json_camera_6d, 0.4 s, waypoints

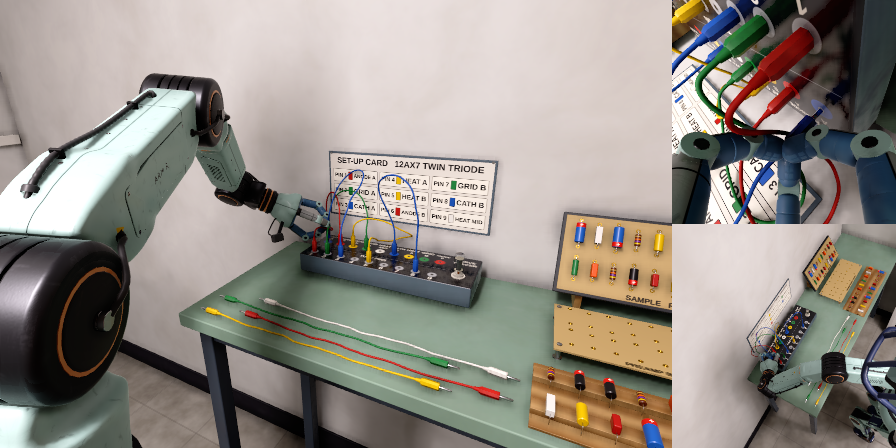R -19 5 974, 90 37 24, -26 2 96, 0, tips 0 -7 133, 7 3 130, -5 7 134. Base. Camera 428, -3 -94 -34
{"arm": {"position": [-0.019, 0.005, 0.974], "rotation": [-0.357, 0.927, -0.113, -0.263, 0.017, 0.965], "gripper": 0.000, "thumb": [0.000, -0.007, 0.133], "index": [0.007, 0.003, 0.130], "middle": [-0.005, 0.007, 0.134]}, "base": [0.000, 0.000, 0.000]}

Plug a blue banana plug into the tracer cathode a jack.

{"arm": {"position": [-0.020, 0.007, 0.973], "rotation": [-0.552, 0.796, -0.248, -0.392, 0.014, 0.920], "gripper": 0.003, "thumb": [0.000, 0.007, 0.123], "index": [-0.005, -0.003, 0.120], "middle": [0.012, -0.006, 0.117]}, "base": [0.000, 0.000, 0.000]}
